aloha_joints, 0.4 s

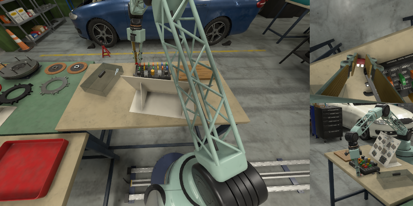R joints -18 53 64 7 70 -136, 920 325 40, -15 7 -99, -48 -87 1, 28. Torso joints 24. Camera 53 207 583, 58 -3 -82, -4 -100 0
[-0.309, 0.927, 1.113, 0.121, 1.225, -2.374, 0.16, 0.024]

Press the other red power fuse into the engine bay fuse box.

[-0.353, 0.851, 1.175, -0.026, 1.226, -2.068, 0.13, 0.024]
